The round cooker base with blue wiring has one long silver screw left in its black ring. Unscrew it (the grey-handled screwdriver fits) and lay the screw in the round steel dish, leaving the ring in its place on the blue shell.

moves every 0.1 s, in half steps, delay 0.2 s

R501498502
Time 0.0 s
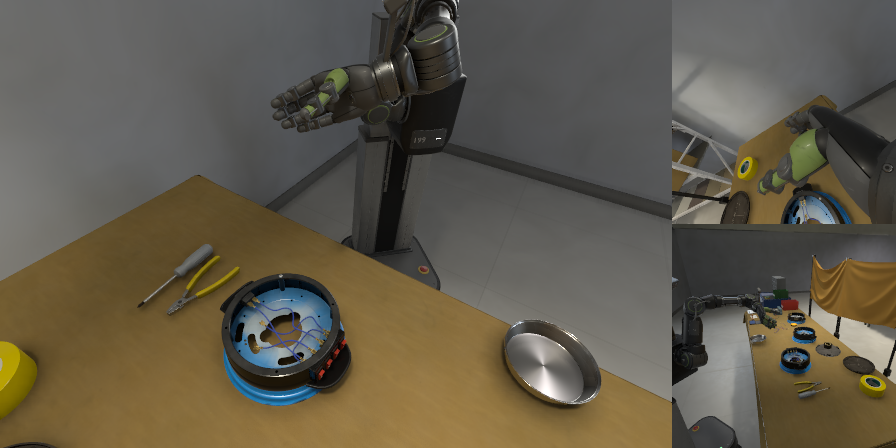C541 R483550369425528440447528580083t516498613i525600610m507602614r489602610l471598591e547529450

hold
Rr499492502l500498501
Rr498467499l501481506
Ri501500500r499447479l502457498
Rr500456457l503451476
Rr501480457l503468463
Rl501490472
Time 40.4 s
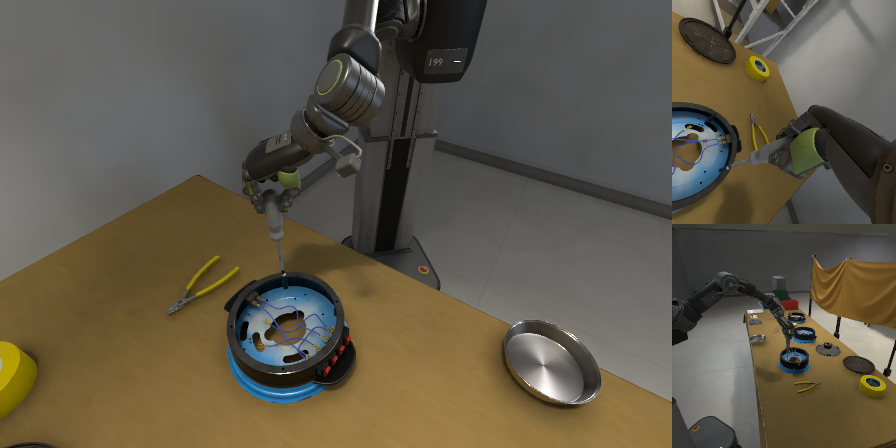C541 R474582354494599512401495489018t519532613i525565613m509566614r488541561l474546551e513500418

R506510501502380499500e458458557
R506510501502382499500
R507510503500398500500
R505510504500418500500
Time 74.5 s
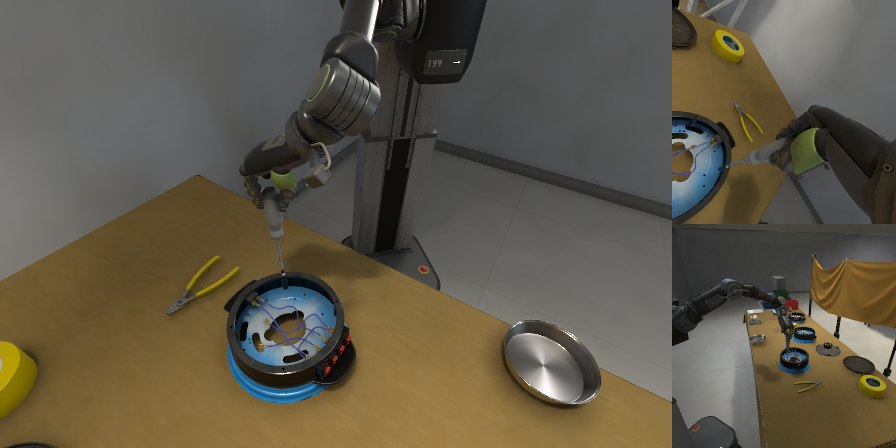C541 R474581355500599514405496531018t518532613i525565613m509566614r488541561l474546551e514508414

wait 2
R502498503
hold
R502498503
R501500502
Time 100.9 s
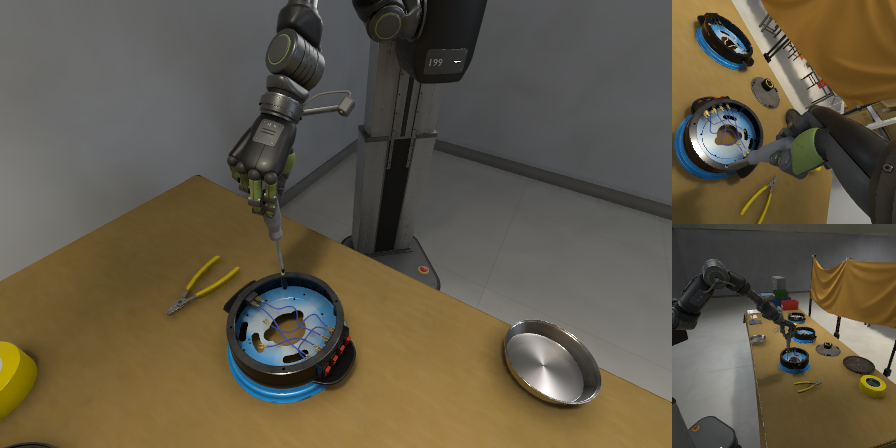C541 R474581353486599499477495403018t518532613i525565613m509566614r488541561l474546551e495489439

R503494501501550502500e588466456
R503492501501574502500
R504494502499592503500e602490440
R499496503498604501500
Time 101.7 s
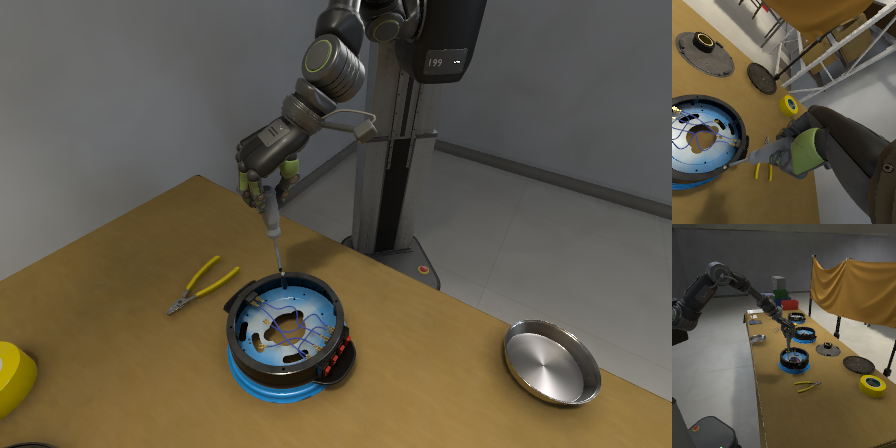C541 R473580354489599510412495452018t518532613i525565613m509566614r488541561l474546551e511490428

R504500507502590499500
R504500507502562499500
R500498507500538500500
R499496506500522500500
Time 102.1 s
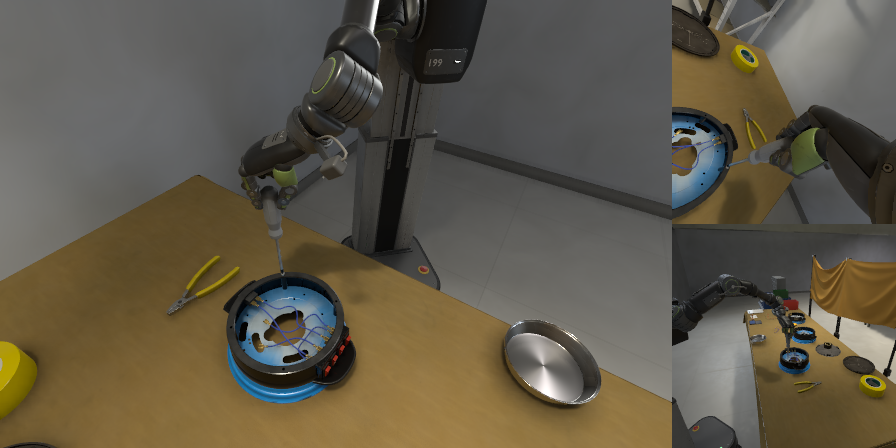C541 R474580354498599514401496513018t518532613i525565613m509566614r488541561l474546551e515503417

R500496504500510500500
hold
hold
hold
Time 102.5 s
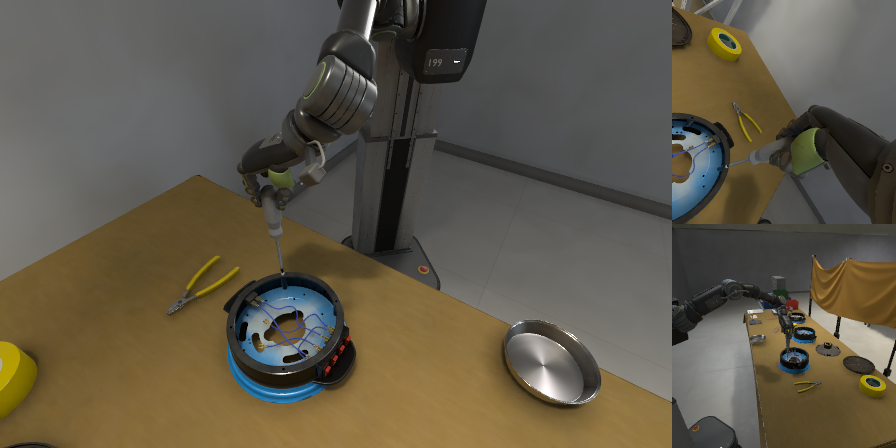C541 R473580355501599514405496532018t518532613i525565613m509566614r488541561l474546551e514509414

R501500502
R501502502
R501506502
R501508502500496500500
R501508502500470500500
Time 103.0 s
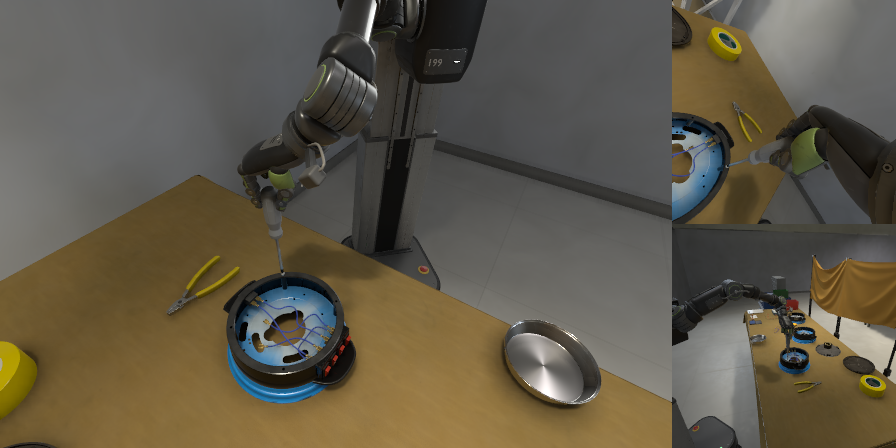C541 R473581355501599514405496532018t518532613i525565613m509566614r488541561l474546551e514509414

R501506502500440500500e507442529
R501506502500414500500
R500506500500400500500
R502506499500390500500e482434557
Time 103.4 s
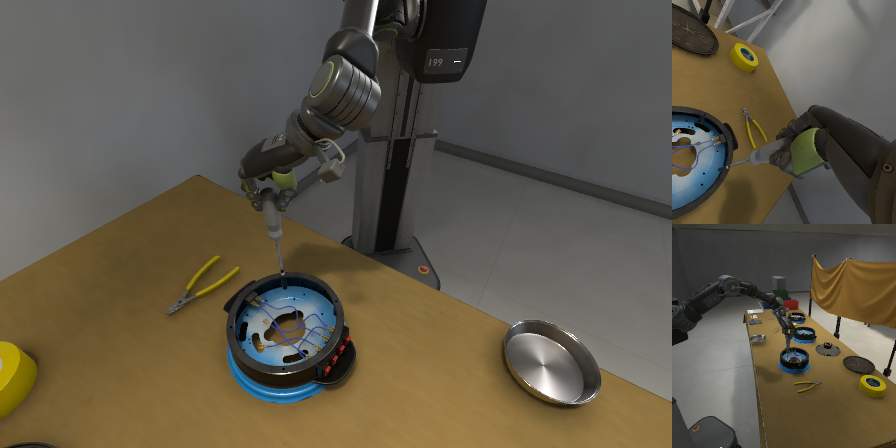C541 R473581355498599514401496514018t518532613i525565613m509566614r488541561l474546551e514504416

R502506499500384500500
R506506501500380500500e462458555
R507506500502382499500
R507506503501394502500
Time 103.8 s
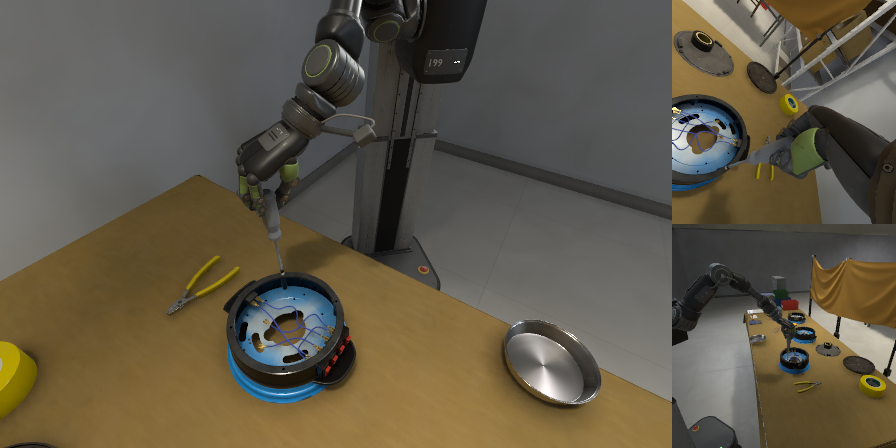C541 R473581354488599507422495438018t518532613i525565613m509566614r488541561l474546551e511491427

R504506502500412500500
R504500502500440500500
R504494502
R501490502501512502500
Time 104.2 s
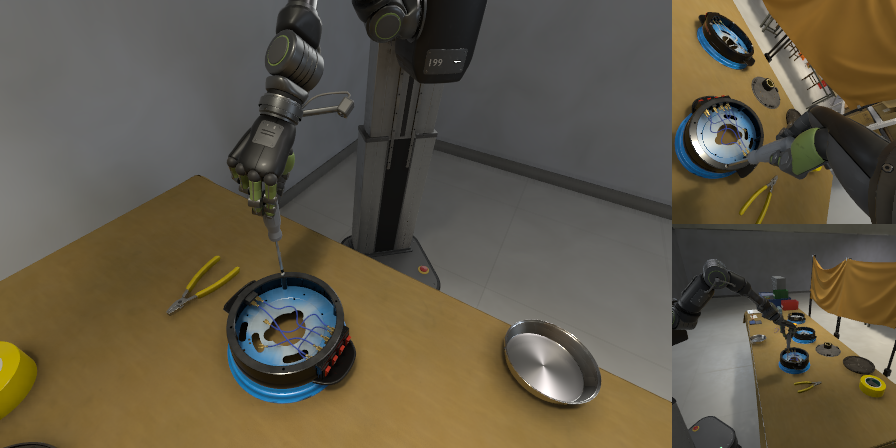C541 R474581353486599499477496403018t518532613i525565613m509566614r488541561l474546551e495489439

R503490501500550500500e591464457
R506492501500574500500
R504496502500592500500
R498496501498604501500
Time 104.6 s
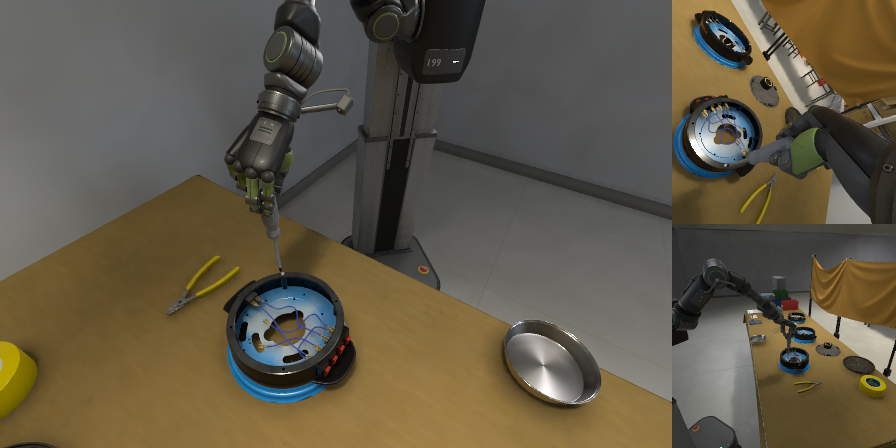C541 R473580354486599500470496405018t518531613i525565613m509566614r488541561l474546551e495488439

R495498503498610501500e555532441
R498498504500614500500
R502498506500614500500
R504500507500610500500
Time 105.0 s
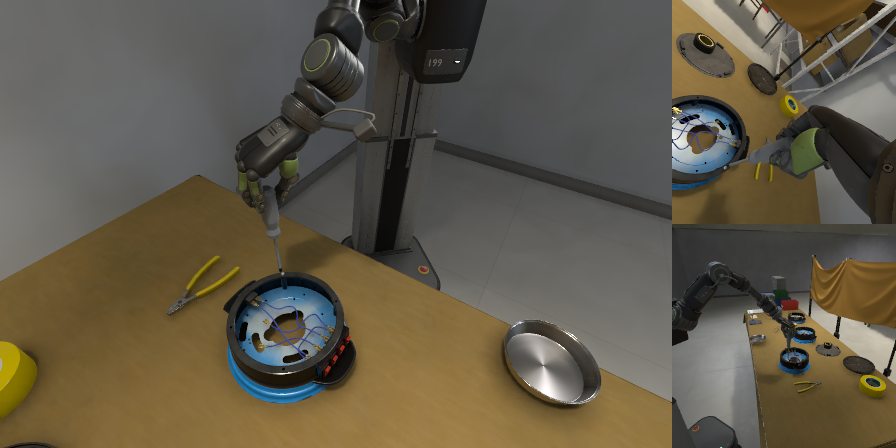C541 R473580354490599509412495453018t518531613i525565613m509566614r488541561l474546551e511490428

R502500506502588499500e511574450
R502500506502562499500
R500498504500536500500
R502496506500522500500
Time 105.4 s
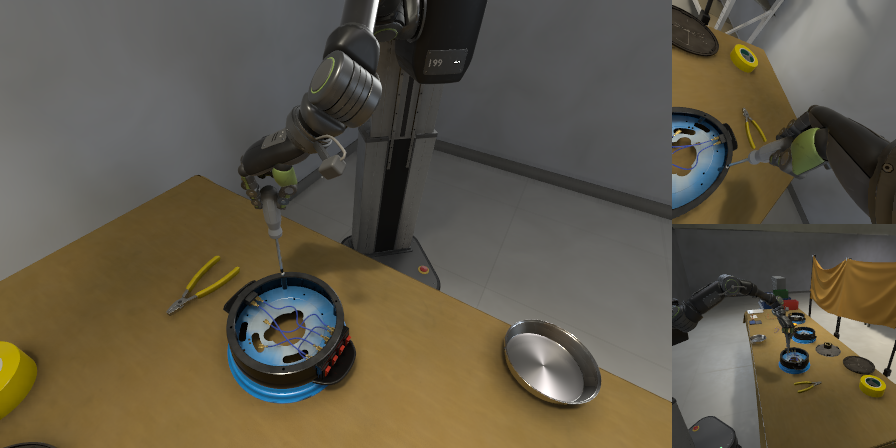C541 R473580355499599514402496518018t518531613i525565613m509566614r488541561l474546551e515503417

R500496504500510500500
hold
hold
hold
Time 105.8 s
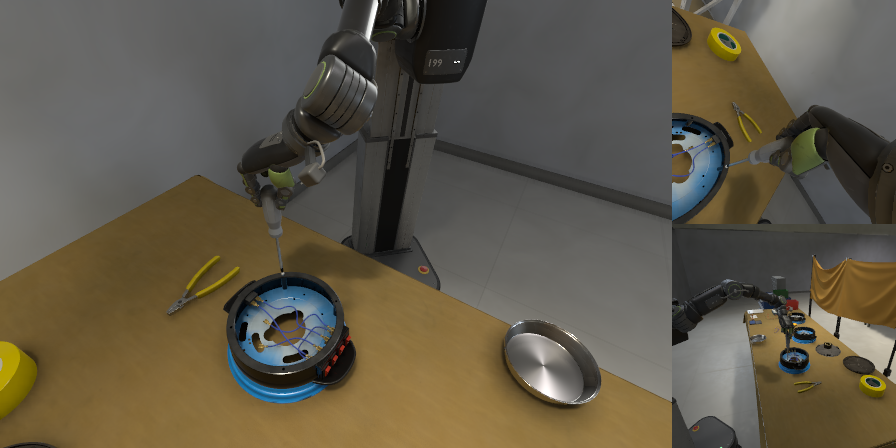C541 R473580355501599514405496532018t518531613i525565613m509566614r488541561l474546551e515509414

R502498503
R500502504
R499506503
R501510502500496500500
R503508501500470500500
R503506501500440500500
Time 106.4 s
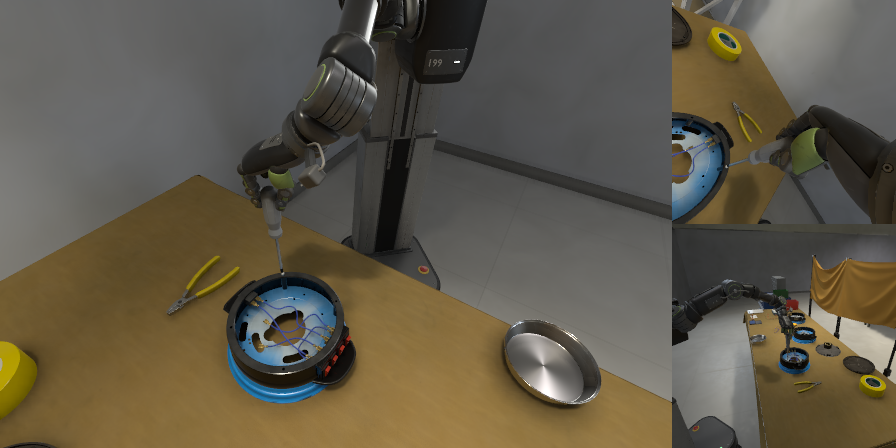C541 R473581355501599514405496532018t518532613i525565613m509566614r488541561l474546551e514509414

R500506500500414500500
R500506500500400500500e494426551
R502506499500390500500
R504506500500384500500
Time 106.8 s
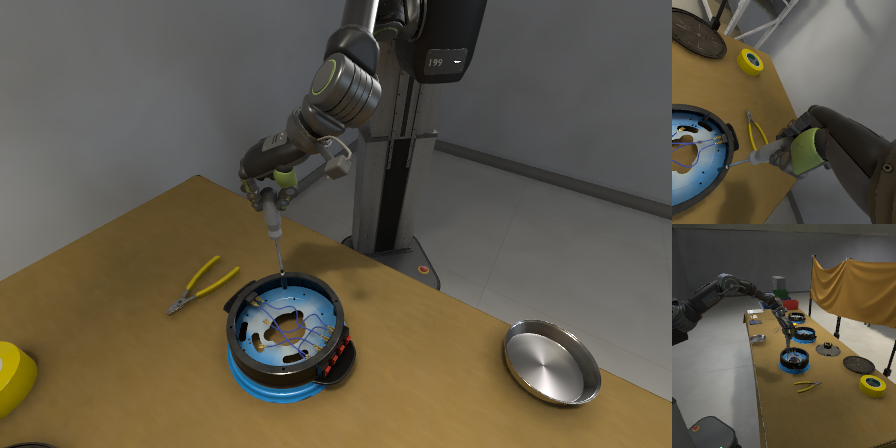C541 R473581355495599513400496499018t518532613i525565613m509566614r488541561l474546551e514500419

R504506500500380500500e460458556
R506506501502382499500
R507506503500396500500
R505506504500412500500
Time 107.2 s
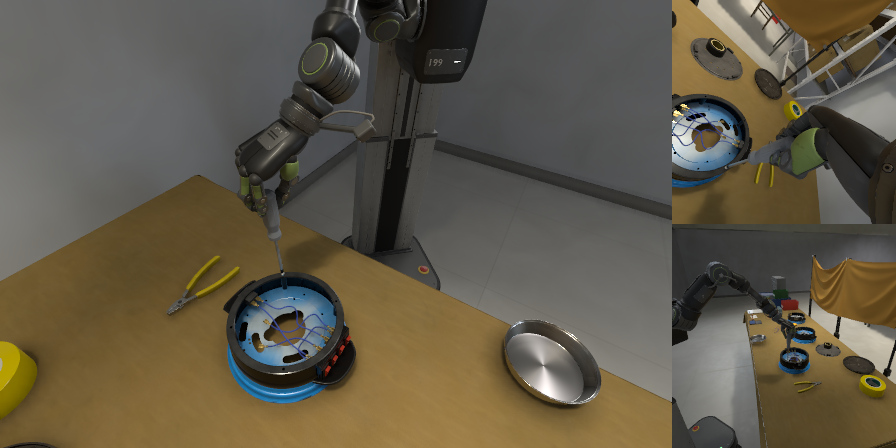C541 R473581353487599506429495430018t518532613i525565613m509566614r488541561l474546551e509489430

R502500503500440500500
R504494502
R501490502500512500500
R503490501500550500500e591464454
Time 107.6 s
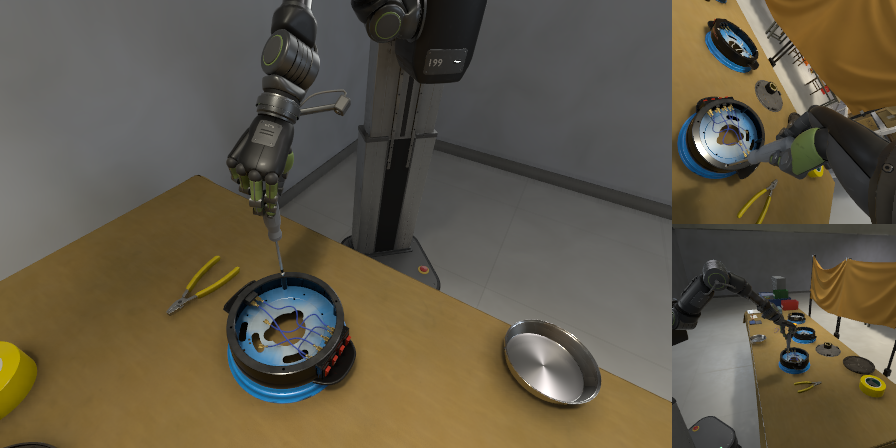C541 R474581354486599498481496402018t518532613i525565613m509566614r488541561l474546551e490491442

R506492501501574502500
R504496500501592502500
R498498501498604501500
R493498504498612501500e555532444
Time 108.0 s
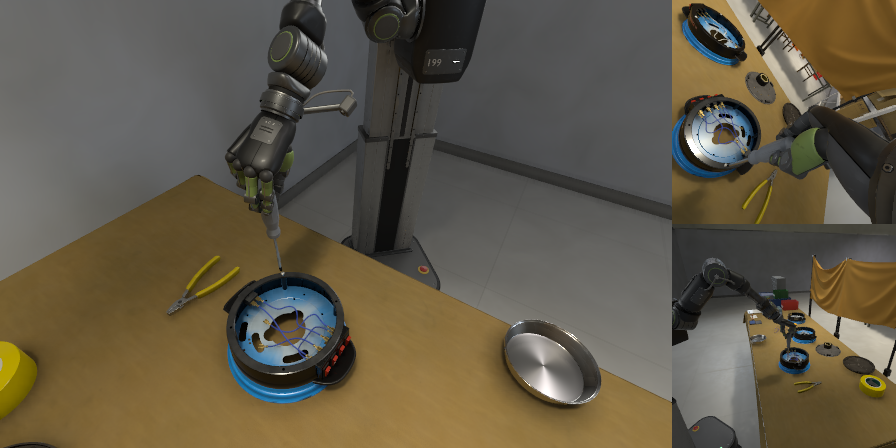C541 R473580354486599501464496407018t518531613i525565613m509566614r488541561l474546551e501487436

R497498507500612500500e541546441
R503498505500614500500
R504498507500610500500
R503498505500588500500
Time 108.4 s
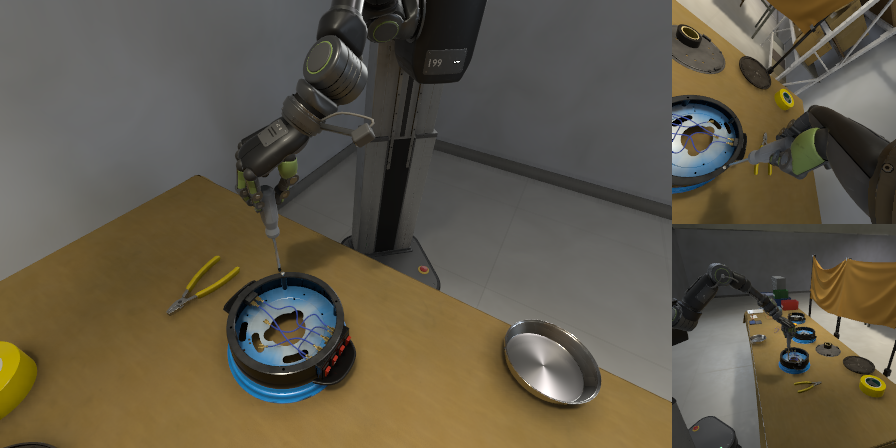C541 R472580354491599511408496461018t518531613i525565613m509566614r488541561l474546551e513492425

R502500506502562499500
R499498506500538500500
R499498506500522500500
R500496504500510500500
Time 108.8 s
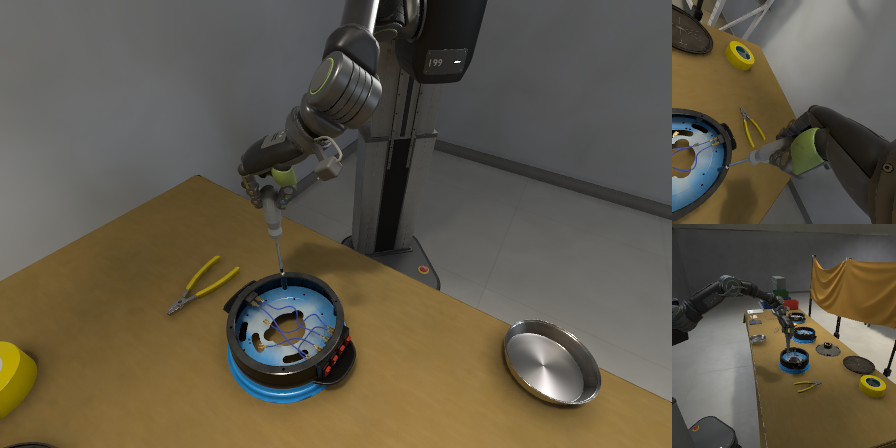C541 R473580355498599514402496518018t518531613i525565613m509566614r488541561l474546551e514505416

hold
hold
hold
R501500502
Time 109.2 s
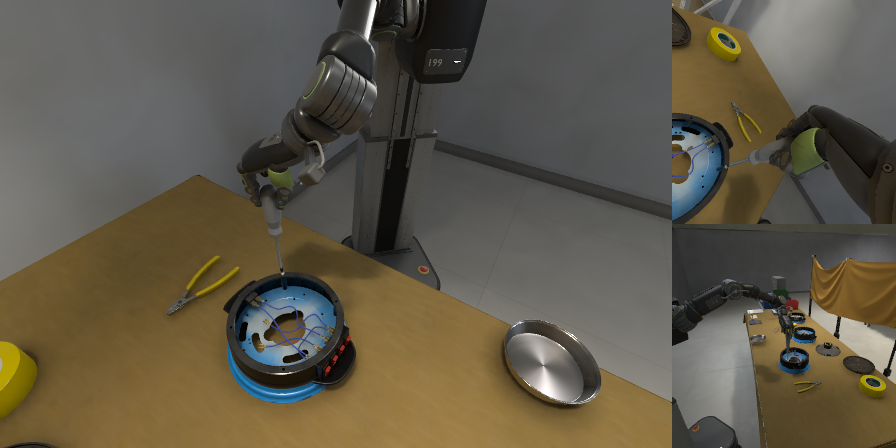C541 R473580355501599514405496532018t518531613i525565613m509566614r488541561l474546551e514509414

R503502501
R504506502
R502508503500496500500
R501508502500470500500e508472512
R500506500500440500500e508444528
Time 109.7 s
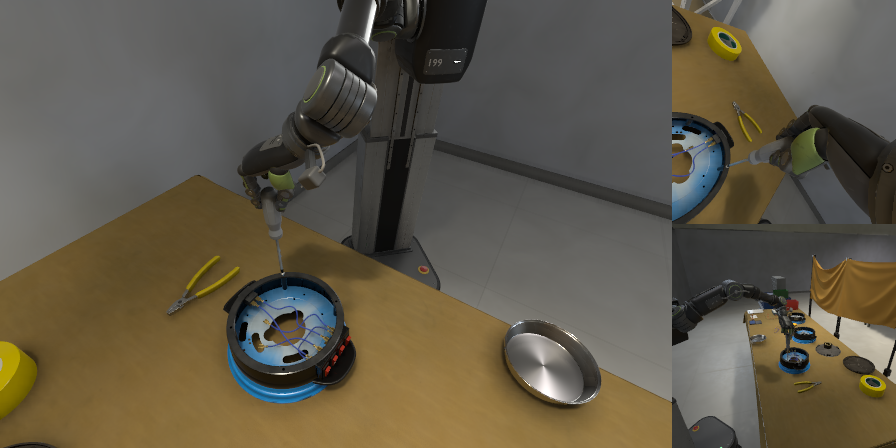C541 R473581355500599514405496532018t518532613i525565613m509566614r488541561l474546551e514509414

R502506499500412500500
R502506499500400500500
R502506499500390500500e484432557
R502506499500384500500
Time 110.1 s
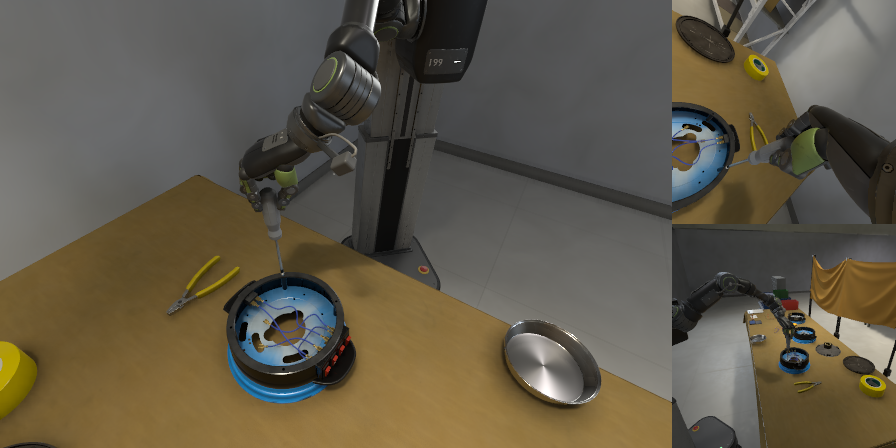C541 R473581354494599513401496490018t518532613i525565613m509566614r488541561l474546551e515500418

R506506501500380500500e462458555
R508506502502382499500
R507506503500396500500
R504506502500410500500
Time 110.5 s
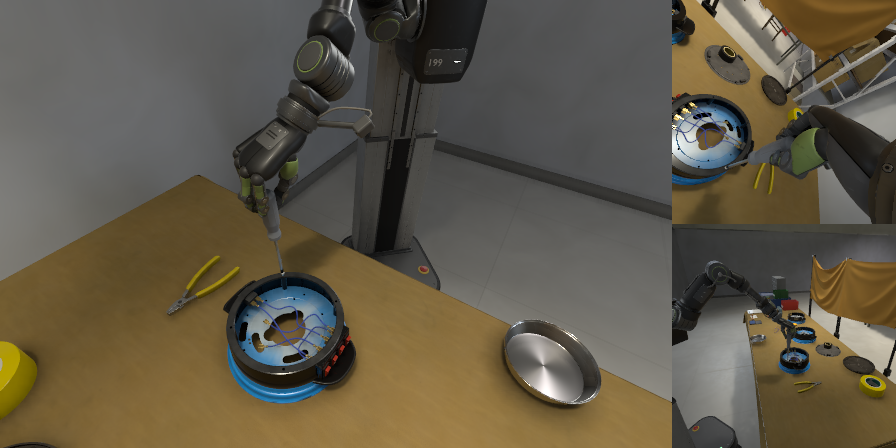C541 R473581353487599506429495430018t518532613i525565613m509566614r488541561l474546551e509489430

R504500502500438500500
R504494502
R503490501501512502500e527486490
R504490500501550502500e594464454
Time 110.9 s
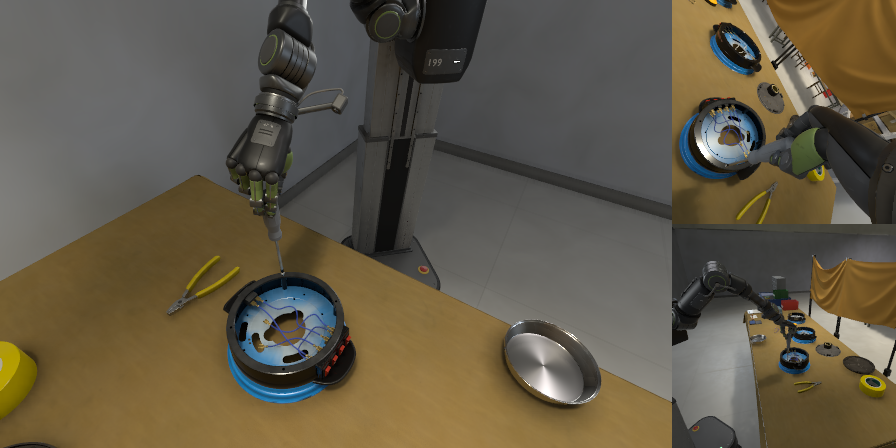C541 R473581353486599498481496402018t518532613i525565613m509566614r488541561l474546551e490491442

R507492500500574500500e615468439
R504496502498592501500
R497496502498604501500
R495498503500612500500
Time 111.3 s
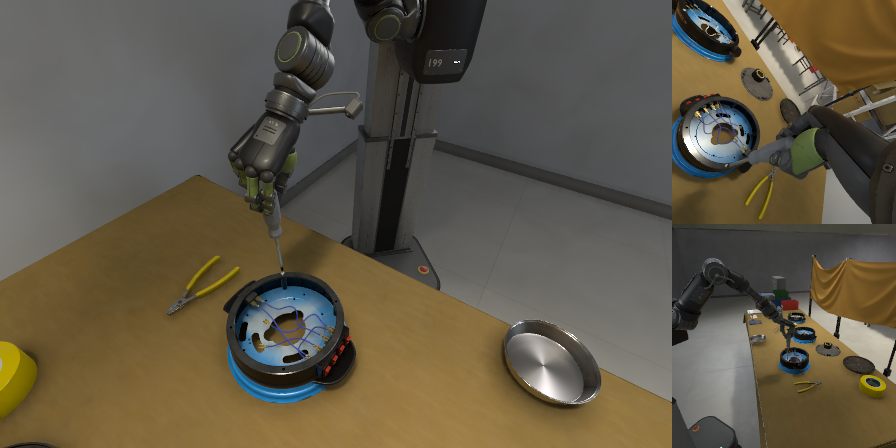C541 R474580354486599503451496413018t518531613i525565613m509566614r488541561l474546551e502487436

R498498504500614500500e537548443
R502498506500614500500
R504498507500610500500
R503498505500588500500
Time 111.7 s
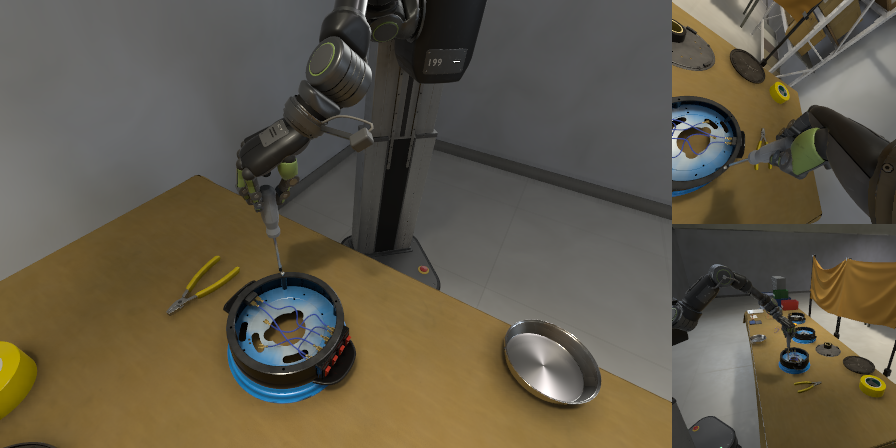C541 R473580354492599512405496471018t518531613i525565613m509566614r488541561l474546551e513492425

R500500507500562500500
R499500506500538500500
R502498506500522500500
R502496503500510500500
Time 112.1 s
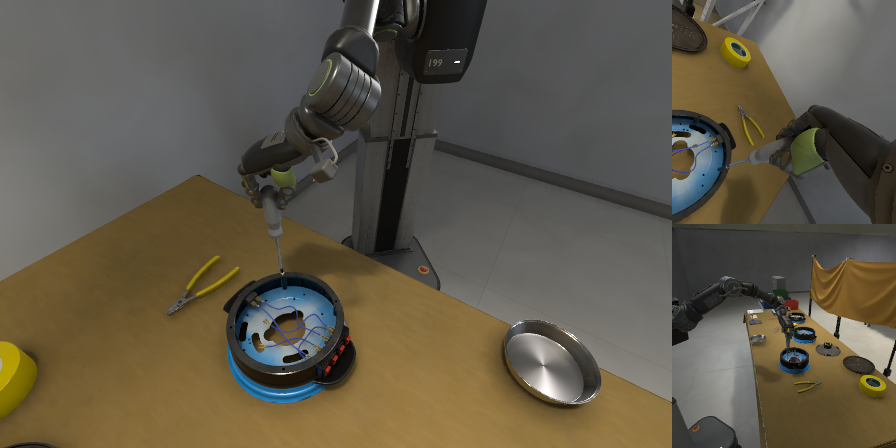C541 R473580355499599514403496526018t518531613i525565613m509566614r488541561l474546551e515505416

hold
hold
R499500503
R499502503
R501508502
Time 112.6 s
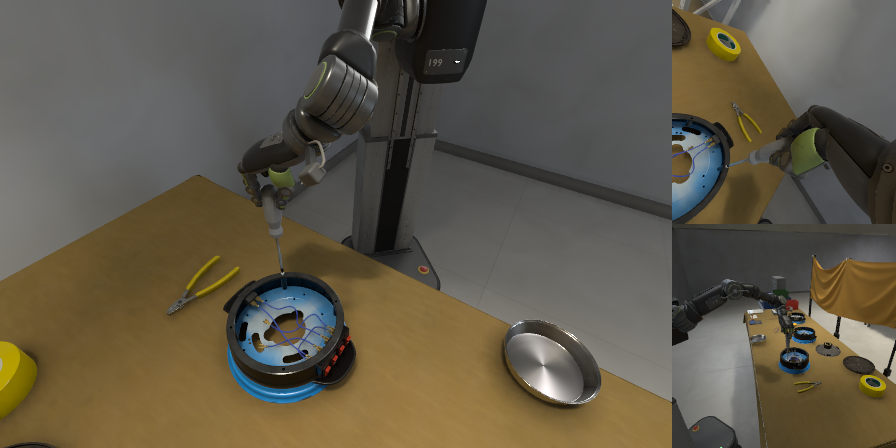C541 R473580355500599514406496532018t518531613i525565613m509566614r488541561l474546551e514509414

R501510502500494500500
R501506502500468500500
R501506502500440500500
R502506499500414500500
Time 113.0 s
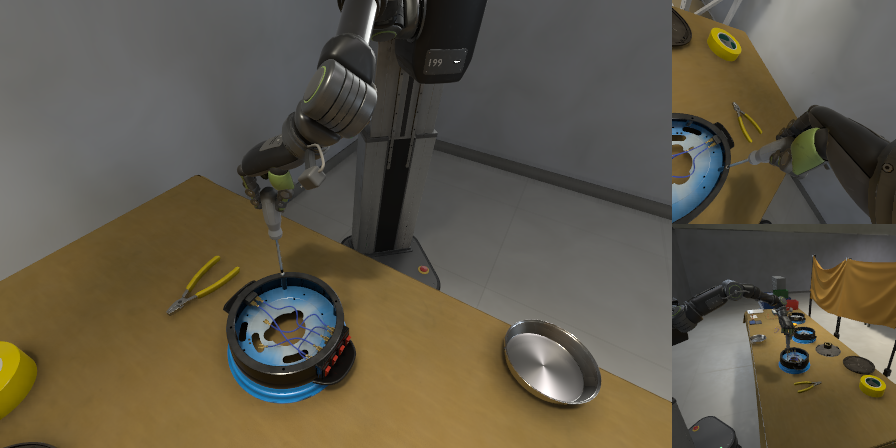C541 R473581355500599514405496531018t518532613i525565613m509566614r488541561l474546551e514509414

R502506499500400500500
R502506499500388500500
R504506500500384500500e471446559
R507506500502380499500e464458556
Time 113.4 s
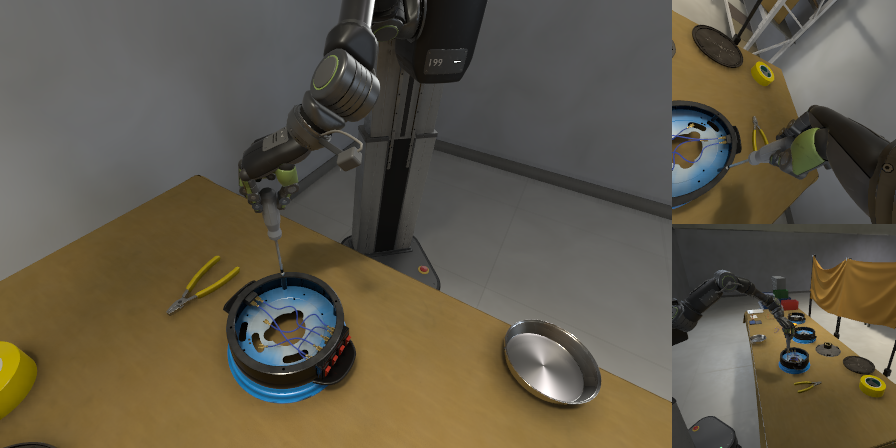C541 R473581354494599513401495490018t518532613i525565613m509566614r488541561l474546551e512496422

R508506502503382501500
R507506503500394500500
R504504502500410500500
R502500503500440500500
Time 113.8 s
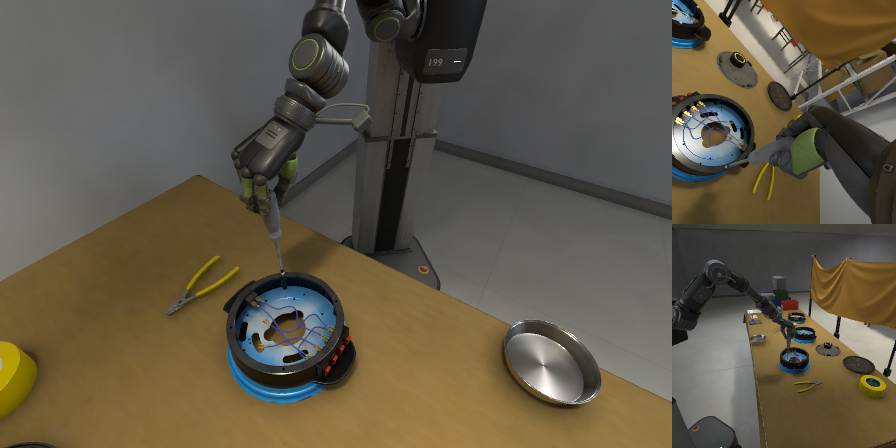C541 R473581353487599504444496417018t517532613i525565613m509566614r488541561l474546551e505488433

R503494501
R503490501500514500500
R504490500500550500500
R506492501501574502500e610468442
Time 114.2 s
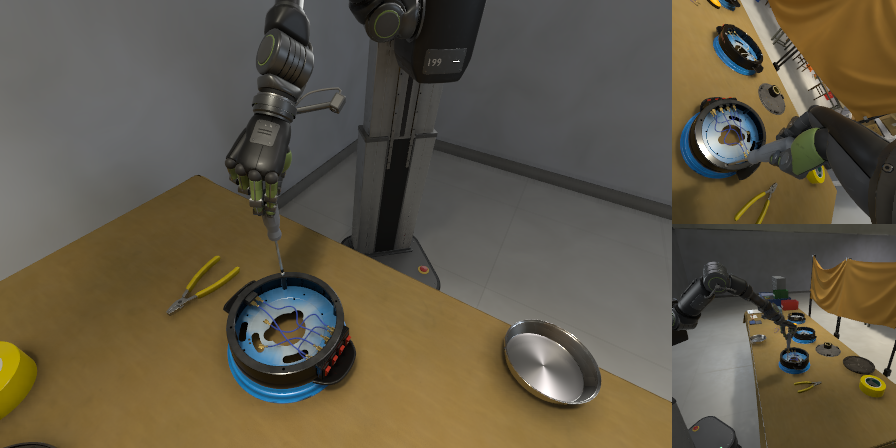C541 R473581354486599498484496401018t518531613i525565613m509566614r488541561l474546551e488492443

R504496502500590500500e598490442
R499496503498604501500
R498498504498612501500
R498498504500614500500
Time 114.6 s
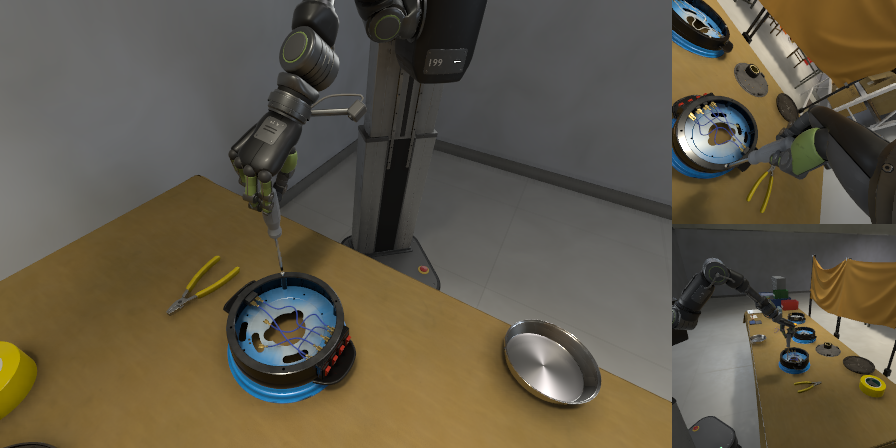C541 R474580354487599505444496418018t518531613i525565613m509566614r488541561l474546551e505487434

R500498504500614500500
R502498506500608500500
R503500508500588500500
R502500506502562499500
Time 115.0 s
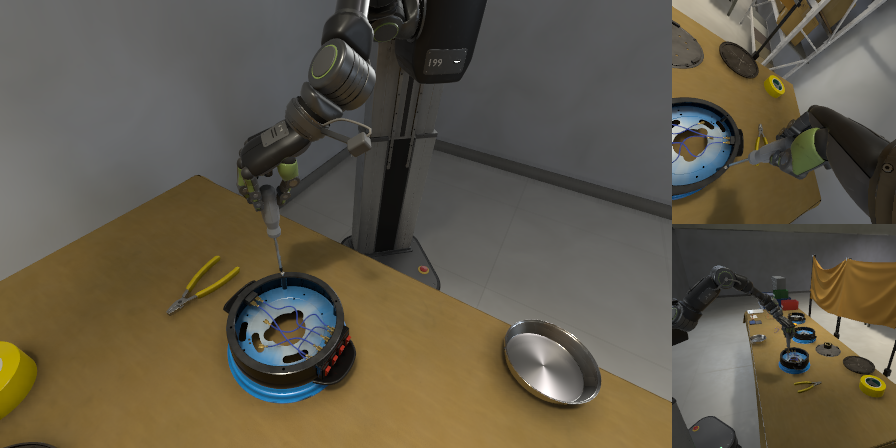C541 R473580354493599512402496480018t517531613i525565613m509566614r488541561l474546551e513495422

R500498504500538500500
R500496504500522500500
R500498504500510500500
hold
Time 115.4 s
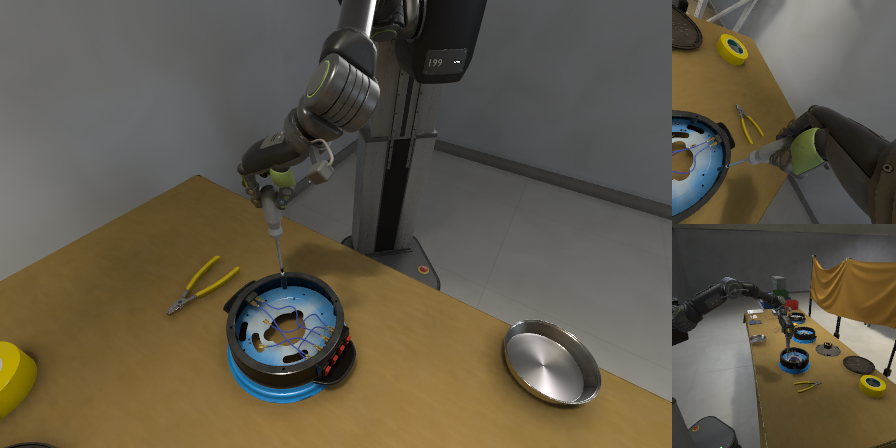C541 R473580355500599514404496528018t518531613i525565613m509566614r488541561l474546551e513507415

hold
hold
hold
R502500503
R502506503
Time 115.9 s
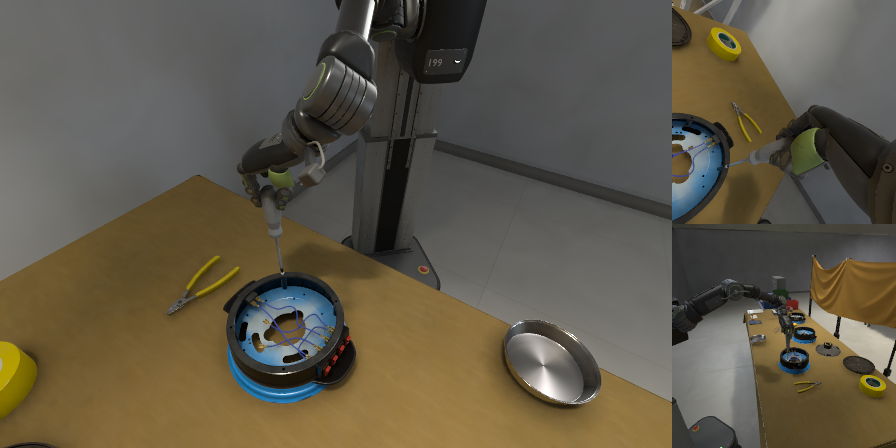C541 R473580355501599514405496532018t517531613i525565613m509566614r488541561l474546551e513509414

R501510502500496500500
R501508502500470500500
R501506502500440500500e502444529
R500506500500414500500
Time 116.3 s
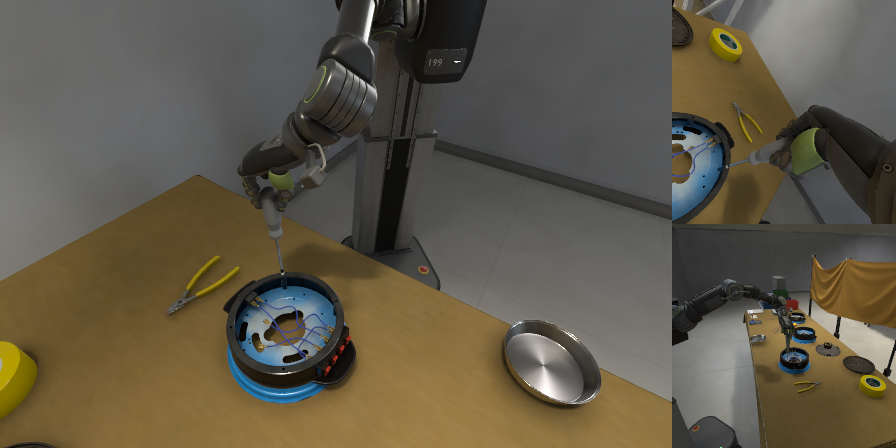C541 R473581355500599514405496530018t517532613i525565613m509566614r488541561l474546551e513509414

R500506500500400500500
R502506499500390500500e480434558
R502506499500384500500
R506506501500382500500e460458556
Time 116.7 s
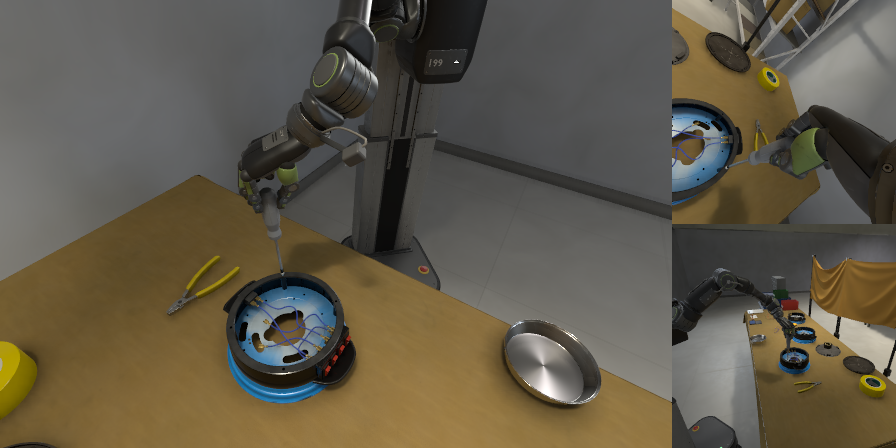C541 R473581354492599511404495472018t517532613i525565613m509566614r488541561l474546551e512497422

R508506502502382499500
R508506502500396500500
R504506502500412500500
R504500502500440500500
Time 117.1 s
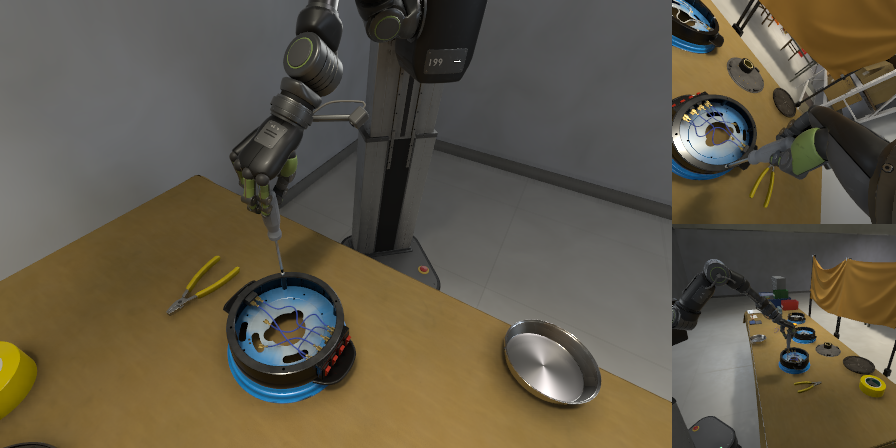C541 R473581354487599504444496417018t517532613i525565613m509566614r488541561l474546551e504488433

R503494501500468500500
R501490502501508502500
R503490501501548502500e585464458
R506492501500572500500e610466442
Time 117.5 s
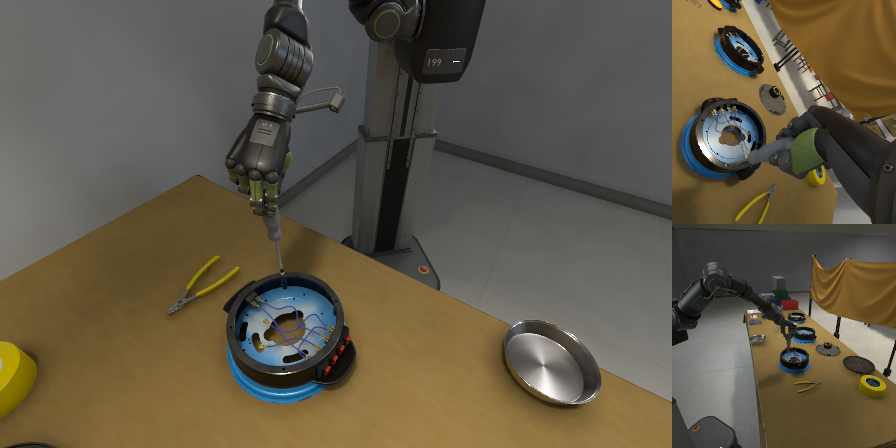C541 R473581354487599498484496401018t517531613i525565613m509566614r488541561l474546551e487492443

R504496500498590501500
R498496501498602501500
R496498505500612500500
R497498507500614500500e540546439
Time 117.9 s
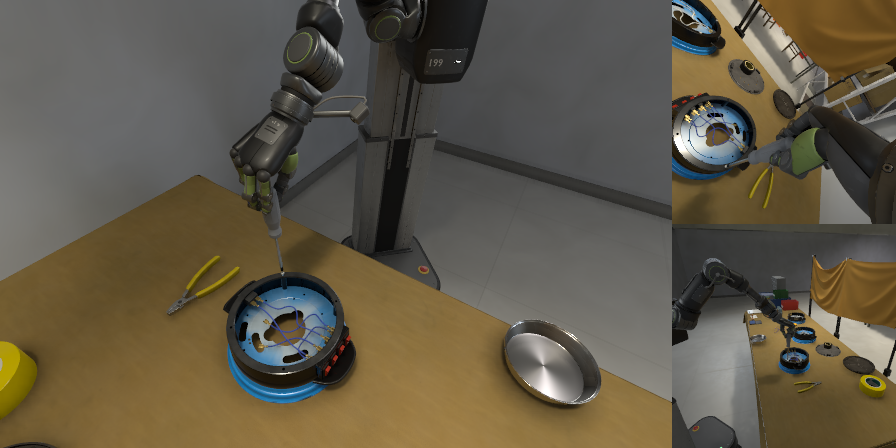C541 R474580354486599504445496416018t517531613i525565613m509566614r488541561l474546551e504487434

R502498506500614500500
R503498505500612500500
R503498505500592500500
R502500506500566500500
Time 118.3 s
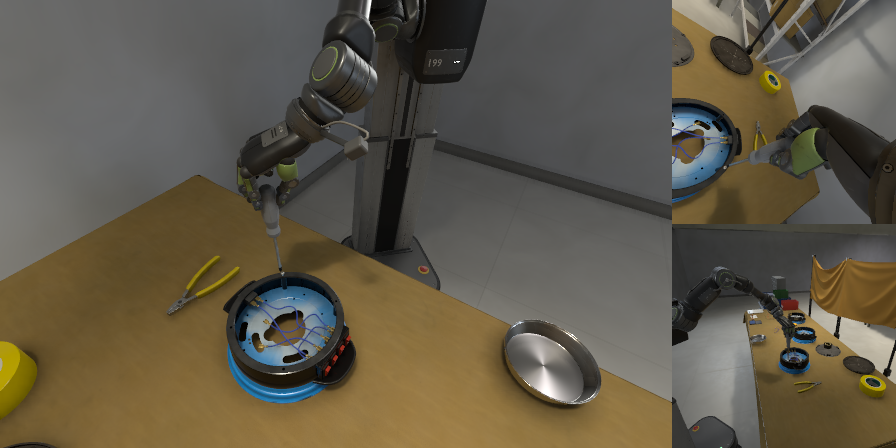C541 R473580355494599513401495487018t517531613i525565613m509566614r488541561l474546551e513495423

R500500504500540500500
R500498504500524500500
hold
R500496504500504500500
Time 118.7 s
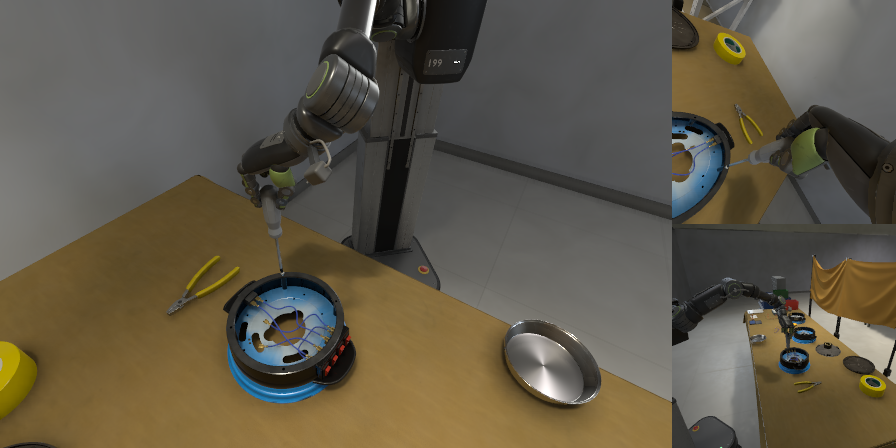C541 R473580355499599514404496527018t517531613i525565613m509566614r488541561l474546551e513507415

hold
hold
hold
R501500502
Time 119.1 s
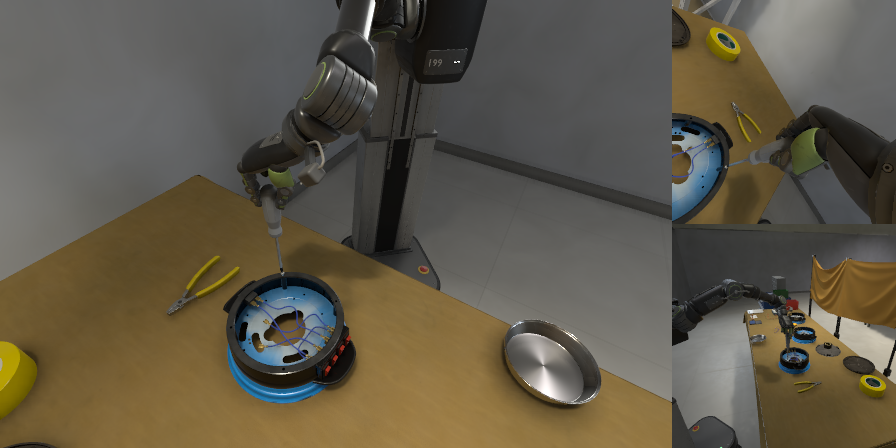C541 R473580355500599514405496532018t517531613i525565613m509566614r488541561l474546551e513509414

R501502502
R501506502
R501510502500494500500
R501508502500470500500e506472513
R501506502500440500500e507442529
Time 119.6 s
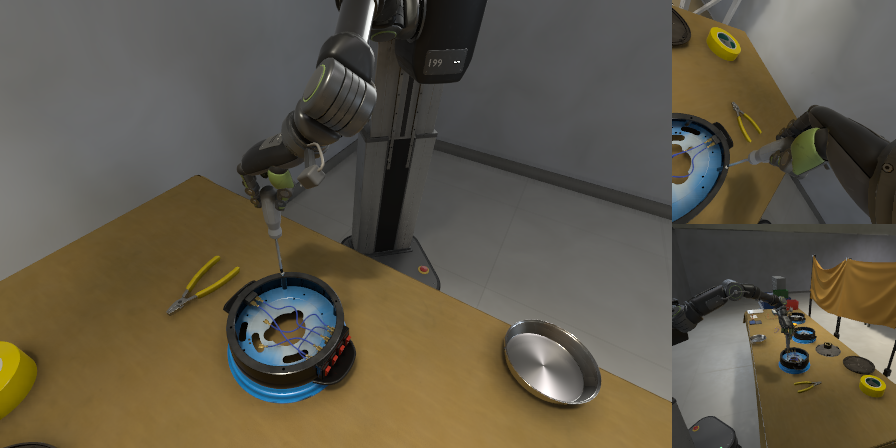C541 R473581355500599514405496532018t517531613i525565613m509566614r488541561l474546551e513509414

R500506500500414500500
R502506499500400500500
R502506499500390500500e482434557
R504504500500384500500
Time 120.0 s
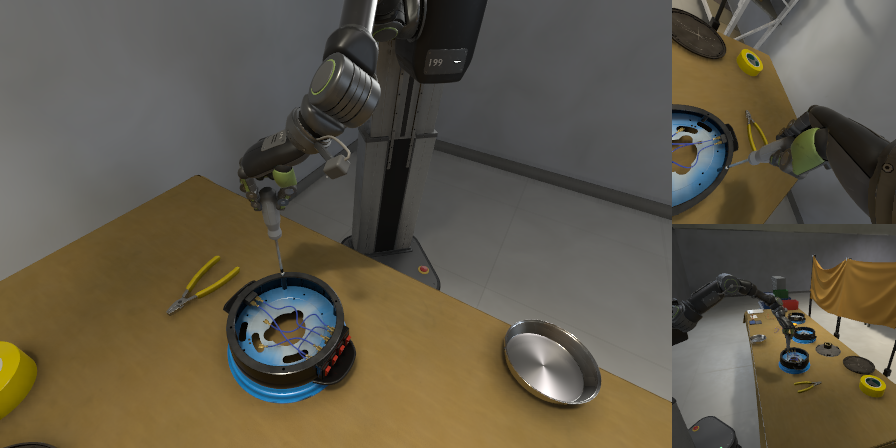C541 R473581355495599513400495499018t517532613i525565613m509566614r488541561l474546551e514500419

R506506501500380500500
R508506502502382499500e442476554
R507506503503396501500
R504504502501412502500
